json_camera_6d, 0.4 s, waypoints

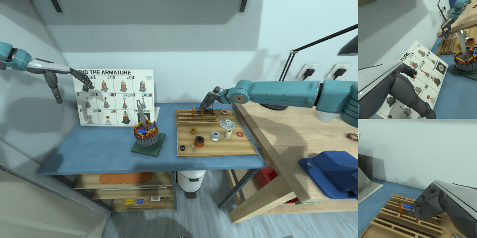R 121 -64 631, -57 59 57, 5 -67 74, 0, tips 15 37 125, 16 53 126, 6 44 74. L -402 -103 466, 15 75 65, -57 60 -56, 96, tips 15 12 123, 21 -106 124, 4 -106 125. Base. Head -12 42. Camera 1302, 0 -74 -67
{"right": {"position": [0.121, -0.064, 0.631], "rotation": [-0.818, -0.456, -0.351, 0.054, -0.668, 0.743], "gripper": 0.000, "thumb": [0.015, 0.037, 0.125], "index": [0.016, 0.053, 0.126], "middle": [0.006, 0.044, 0.074]}, "left": {"position": [-0.402, -0.103, 0.466], "rotation": [0.807, 0.284, -0.517, -0.571, 0.599, -0.562], "gripper": 0.096, "thumb": [0.015, 0.012, 0.123], "index": [0.021, -0.106, 0.124], "middle": [0.004, -0.106, 0.125]}, "base": [0.000, 0.000, 0.000], "head": [-0.209, 0.734]}

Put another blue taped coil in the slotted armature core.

{"right": {"position": [0.121, -0.083, 0.614], "rotation": [-0.817, -0.457, -0.351, 0.054, -0.668, 0.742], "gripper": 0.000, "thumb": [0.016, 0.048, 0.121], "index": [0.018, 0.043, 0.121], "middle": [0.006, 0.044, 0.069]}, "left": {"position": [-0.402, -0.103, 0.466], "rotation": [0.807, 0.284, -0.517, -0.571, 0.599, -0.562], "gripper": 0.096, "thumb": [0.015, 0.012, 0.123], "index": [0.021, -0.106, 0.124], "middle": [0.004, -0.106, 0.125]}, "base": [0.000, 0.000, 0.000], "head": [-0.209, 0.734]}
